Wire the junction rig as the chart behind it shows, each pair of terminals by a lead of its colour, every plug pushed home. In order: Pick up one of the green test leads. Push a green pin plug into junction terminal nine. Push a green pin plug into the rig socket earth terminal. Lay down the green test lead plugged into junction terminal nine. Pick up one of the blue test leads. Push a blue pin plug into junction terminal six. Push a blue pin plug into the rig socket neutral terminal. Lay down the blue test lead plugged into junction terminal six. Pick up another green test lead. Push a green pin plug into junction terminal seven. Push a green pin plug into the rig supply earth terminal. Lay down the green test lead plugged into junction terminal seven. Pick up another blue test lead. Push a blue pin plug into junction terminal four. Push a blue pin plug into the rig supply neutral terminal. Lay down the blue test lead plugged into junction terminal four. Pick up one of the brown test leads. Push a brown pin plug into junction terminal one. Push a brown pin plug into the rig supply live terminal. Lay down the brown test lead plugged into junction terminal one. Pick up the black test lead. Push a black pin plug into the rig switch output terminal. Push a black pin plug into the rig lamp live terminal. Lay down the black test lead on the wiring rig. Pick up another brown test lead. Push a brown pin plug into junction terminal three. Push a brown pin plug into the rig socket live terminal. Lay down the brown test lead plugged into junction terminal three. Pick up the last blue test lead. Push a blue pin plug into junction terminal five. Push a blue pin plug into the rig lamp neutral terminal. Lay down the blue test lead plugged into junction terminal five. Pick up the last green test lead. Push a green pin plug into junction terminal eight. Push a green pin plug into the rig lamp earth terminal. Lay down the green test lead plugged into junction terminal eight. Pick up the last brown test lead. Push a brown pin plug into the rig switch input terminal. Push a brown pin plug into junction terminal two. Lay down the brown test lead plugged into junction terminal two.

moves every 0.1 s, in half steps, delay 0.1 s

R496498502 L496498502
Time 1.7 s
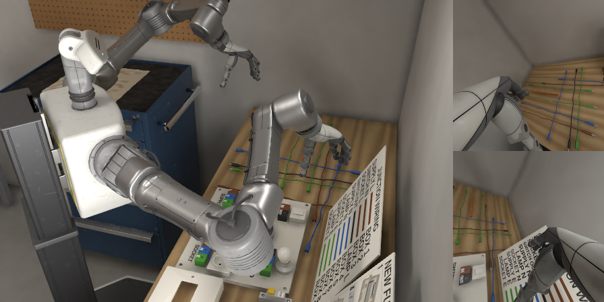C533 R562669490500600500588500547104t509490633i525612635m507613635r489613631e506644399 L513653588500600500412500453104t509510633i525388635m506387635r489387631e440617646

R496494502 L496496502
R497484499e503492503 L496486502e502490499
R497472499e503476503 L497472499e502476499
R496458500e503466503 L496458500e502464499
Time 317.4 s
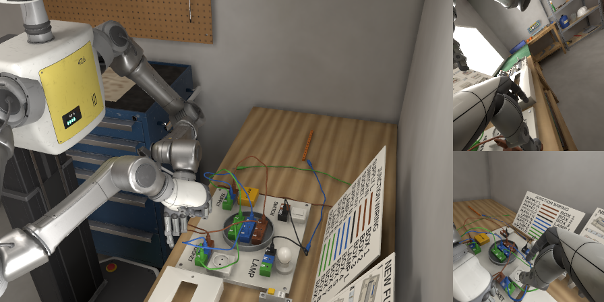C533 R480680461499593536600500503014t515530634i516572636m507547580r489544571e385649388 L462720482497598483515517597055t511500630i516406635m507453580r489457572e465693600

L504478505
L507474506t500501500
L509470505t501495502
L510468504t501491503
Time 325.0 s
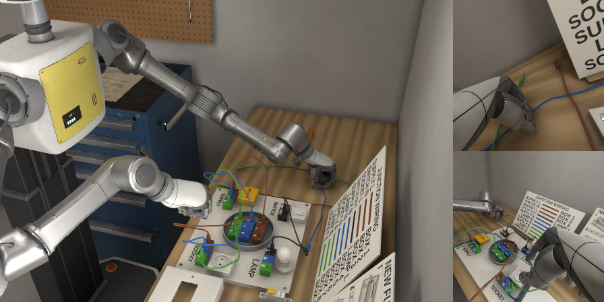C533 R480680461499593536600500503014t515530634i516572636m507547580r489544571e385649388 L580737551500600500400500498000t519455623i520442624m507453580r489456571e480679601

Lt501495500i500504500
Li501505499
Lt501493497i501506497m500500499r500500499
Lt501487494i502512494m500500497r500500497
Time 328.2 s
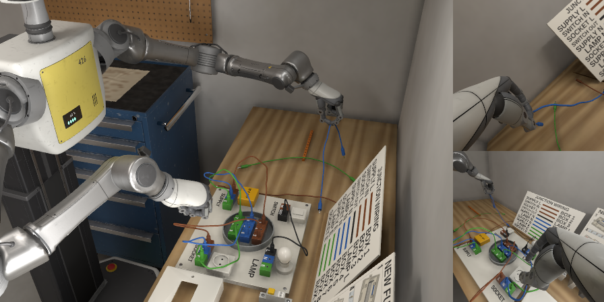C533 R480680461499593536600500503014t515530634i516572636m507547580r489544571e385649388 L589686582518598496416517552000t519453623i520442625m507452568r489454560e483650640

L498384505498536490500t502484491
L494382496499536492500t502484491
L492384486498534494500t502484491
L491384480498534494500t502484491
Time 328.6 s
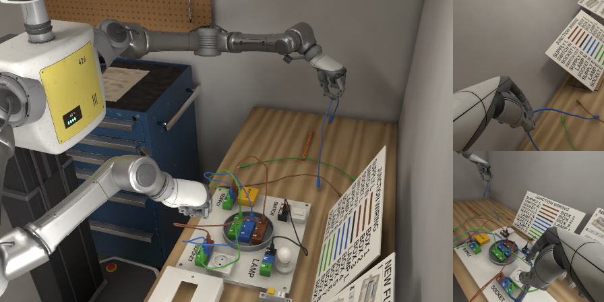C533 R480680461499593535600500503014t515530634i516572636m507547580r489544571e385649388 L589662581522597490433523571000t519453623i520442625m507452568r489454560e485636644

R506498504500498500500 L488386477498534494500t502484491
R522500510501492502500 L486388471498534496500t502483491
R544500521502484504500 L481394465497536499500t502483491
R565502531501478506500 L475400456497538499500t502484491
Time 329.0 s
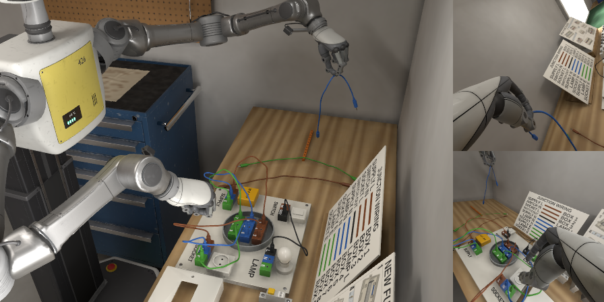C533 R484680464496593536600501509014t515530634i516572636m507547580r489544571e391648389 L586639575522596483454526585000t519453623i520442625m507452568r489454560e490626640

R578500536500474504500 L468410444497538499500t502484491
R582498539500472504500 L458424431498538501500t502484491
R579500538499470503500 L447440422496536502500t502484492e526472459
R579504538498470501500 L437456414497536503500t502484492
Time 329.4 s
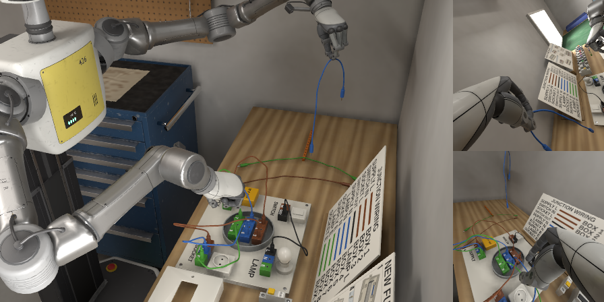C533 R501681471484593534596505529014t515530634i516572636m507547580r489544571e412646396 L579624561517595476478528594000t519453623i520442625m507452568r489454560e496619632

R577508539498470496500 L434472411498534505500t502484491
R577510539502472495500 L434484406498532505500t502484491
R576512535503474492500 L436490406498530505500t502484491
R573512534503474492500 L433494405499530507500t502484492
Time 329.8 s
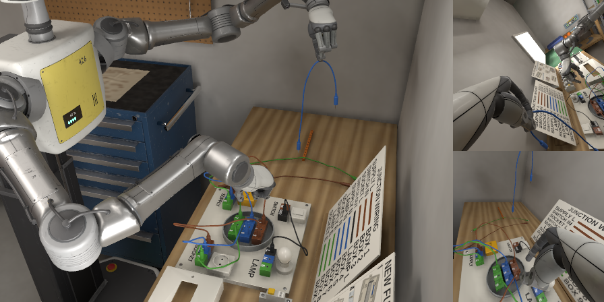C533 R518683479479593531587503548014t515530634i516572636m507547580r489544571e429644408 L565620542508596472500529596000t519453623i520442625m507452568r489454560e500619624

R560508529501478493500 L433494405499530507500t502484492
R542504521500486496500 L434494406498532505500t502484491
R522502510500492496500 L432492407498532505500t502484491
L431492405499532507500t502484491e518498429
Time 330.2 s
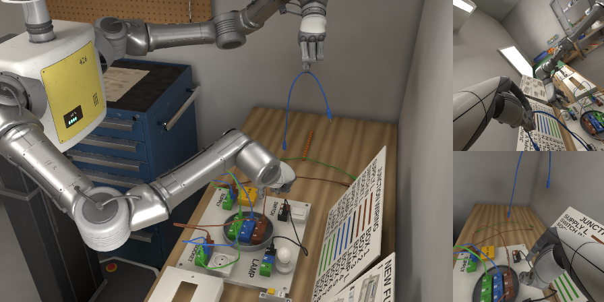C533 R528685484478593529581500559014t515530634i516572636m507547580r489544571e439644417 L552619523498595470520530593000t519453623i520442625m507452568r489454560e504620611

L431492403499530507500t502484492
R497498497 L433492405498530505500t502484492
L437494409497530503500t502484491
L442496416497528503500t502484491
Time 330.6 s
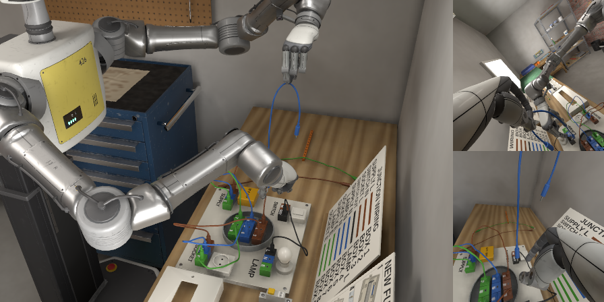C533 R528685484479593529581500559014t515530634i516572636m507547580r489544571e439644417 L538618504488595471539532586000t519453623i520442625m507452568r489454560e507619596

L447496427497522503500t502484491
L455494441497518503500t502484492
L468494459498512501500t502484492
L478496474498508501500t502484491
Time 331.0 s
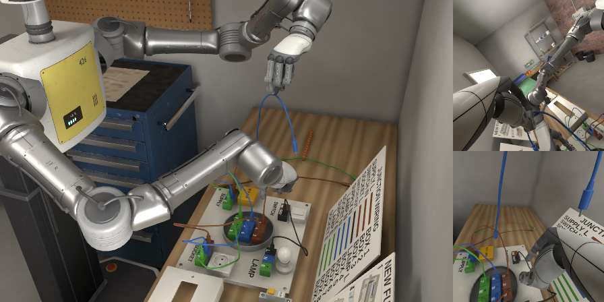C533 R528685484479593529581500559014t515530634i516572636m507547580r489544571e439644417 L529617491482594472550534580000t519453623i520442625m507452568r489454560e508619584

L488496488t502484491
L494498496498502501500t502484491
Lt502484492
Lt502484492
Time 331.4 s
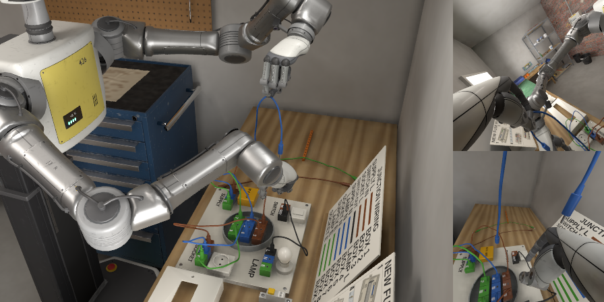C533 R528685484479593529581500559014t515530634i516572636m507547580r489544571e439644417 L528617489481594471552534578000t519453623i520442625m507452568r489454560e508619583

Lt502484491
Lt502484491
Lt502484491
R496498500 L496498502t502484492
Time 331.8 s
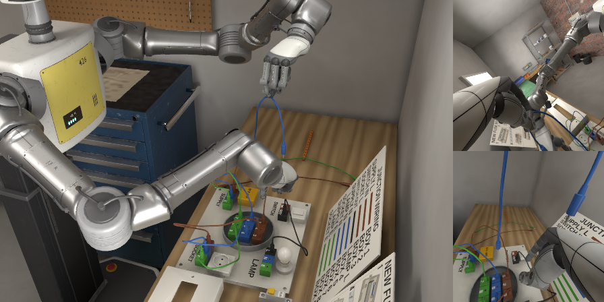C533 R528685484479593529581500559014t515530634i516572636m507547580r489544571e439644417 L528617489481594471551535578000t519453623i520442625m507452568r489454560e508619583

Lt502484492
Lt502484491
Lt502484491
L496498502t502484491
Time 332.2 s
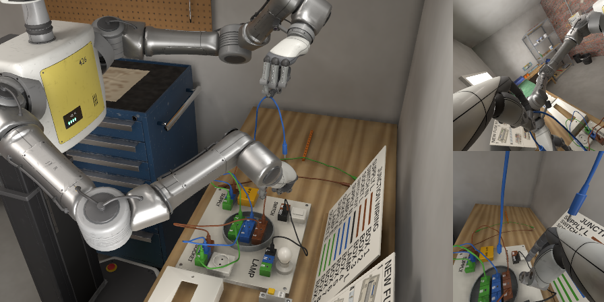C533 R528685484479593529581500559014t515530634i516572636m507547580r489544571e439644417 L528617489481594471551535579000t519453623i520442625m507452568r489454560e508619583

Lt502484492
Lt502484492
Lt502484491
Lt502484491
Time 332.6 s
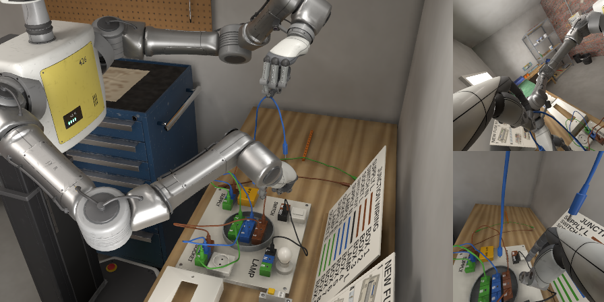C533 R528685484479593529581500559014t515530634i516572636m507547580r489544571e439644417 L528617489481594471551535579000t519453623i520442625m507452568r489454560e508619583

Lt502484491
Lt502484492
Lt502484492
Lt502484491
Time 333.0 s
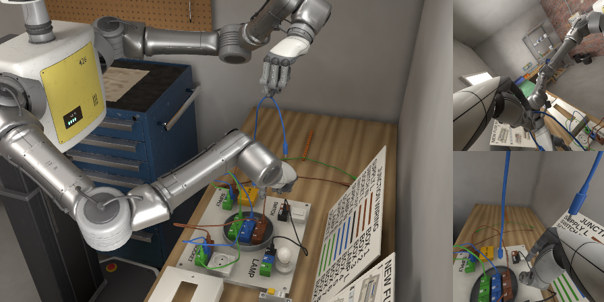C533 R528685484479593529581500559014t515530634i516572636m507547580r489544571e439644417 L528617489481594471551535579000t519453623i520442625m507452568r489454560e508619583

Lt502484491
Lt502484491
Lt502484492
Lt502484492
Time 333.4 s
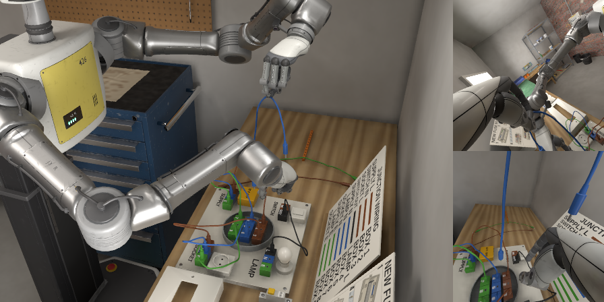C533 R528685484479593529581500559014t515530634i516572636m507547580r489544571e439644417 L528617489481594471551535579000t519453623i520442625m507452568r489454560e508619583

Lt502484491
Lt502484491
Lt502484491
Lt502484492
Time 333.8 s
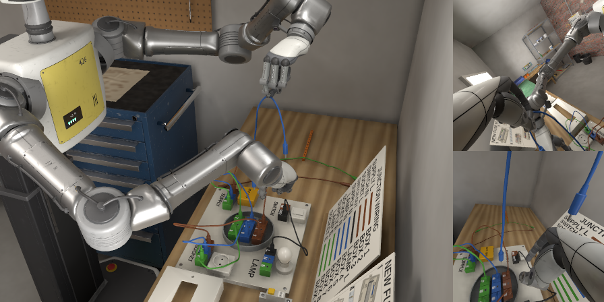C533 R528685484479593529581500559014t515530634i516572636m507547580r489544571e439644417 L528617489481594471551535579000t519453623i520442625m507452568r489454560e508619583

Lt502484492
Lt502484491
Lt502484491
Lt502484491
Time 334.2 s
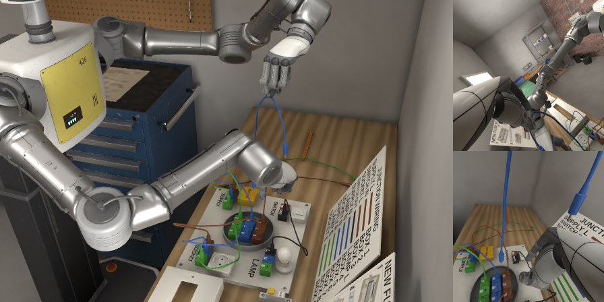C533 R528685484479593529581500559014t515530634i516572636m507547580r489544571e439644417 L528617489481594471551535579000t519453623i520442625m507452568r489454560e508619583

Lt502484492
R494498502t500499500i500501500 Lt502484492
R485496515t499496500i500504500 Lt502484491
R473496533497498499500t499495500i500504500 Lt502484491
R462496549 Lt502484491
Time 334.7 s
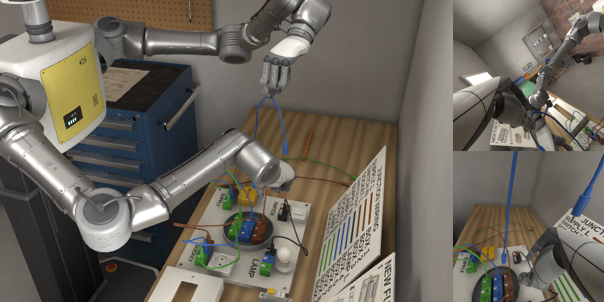C533 R525685487479594528581500559018t515526634i517575636m507547580r489544571e438645416 L528617489481594471551535579000t519453623i520442625m507452568r489454560e508619583

R458496555 Lt502484492
R464496544 Lt502484492
R477496527e501500502 Lt502484491
R488498514 Lt502484491
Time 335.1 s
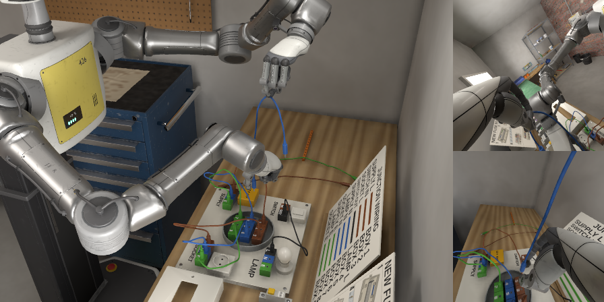C533 R519684496480594527580500560021t514524634i517576636m507547580r489544571e437646416 L528617489481594471551535578000t519453623i520442625m507452568r489454560e508619583

Lt502484491
Lt502484492
Lt502484492
R497498499t501504500i500497500 Lt502484491
R497500497501500502500t501507500i500494500 Lt502484491
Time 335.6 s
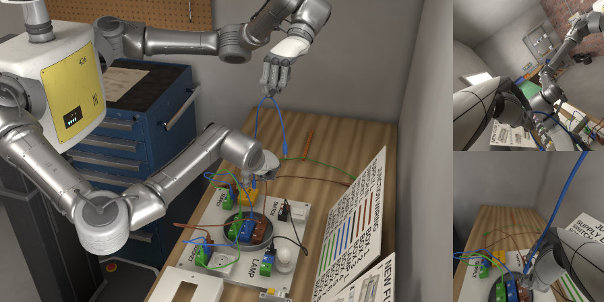C533 R519684496479594528580500560020t514525634i517575636m507547580r489544571e437646416 L528617489481594471551535578000t519453623i520442625m507452568r489454560e508619583

R497500493502500504500i500494500 Lt502484491
R498500494502500504500t501505500i500494500 Lt502484492
Rt501504500i500494500 Lt502484492
Rt501504500i501493500 Lt502484491
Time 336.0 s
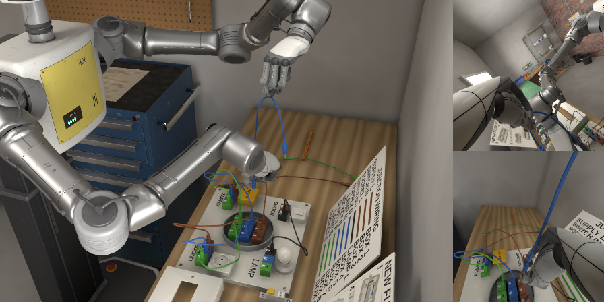C533 R518685495477593529580501560008t516533634i517567636m507547580r489544571e437646416 L528617489481594471551535579000t519453623i520442625m507452568r489454560e508619583

Rt501504500i501493500 Lt502484491
Rt501505500i501493500 Lt502484491
Rt501505500i501493500 Lt502484492
Rt501506498i501492497 Lt502484492
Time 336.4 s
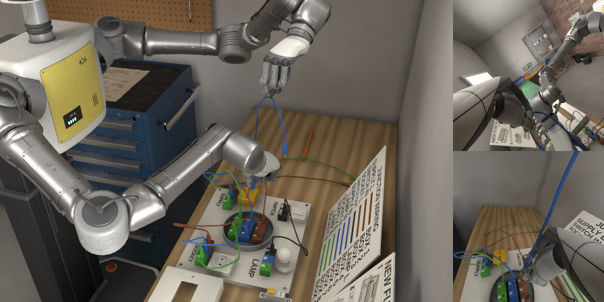C533 R518685495477593529580501560002t516536635i518561637m507547580r489544571e437646416 L528617489481594471551535578000t519453623i520442625m507452568r489454560e508619583

Rt502521492i504478490m500500497r500500498 Lt502484491
Rt504534484i506467481r500500497 Lt502484491
Rt505538481i508464479m500500496r500500497 Lt502484491
Rt505538481i508464479m500500497r500500497 Lt502484492
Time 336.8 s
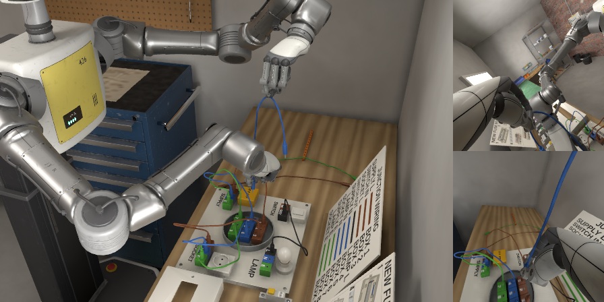C533 R518685495477593529580501560000t516538634i518559635m507547577r489544568e437646416 L528617489481594471551535579000t519453623i520442625m507452568r489454560e508619583

Rt505537481m500500497r500500497 Lt502484492
Rt505537481m500500497r500500497 Lt502484491
Rt505537481i508463478m500500497r500501497 Lt502484491
Rt504537482m500500497r500501497 L494500502t502484491
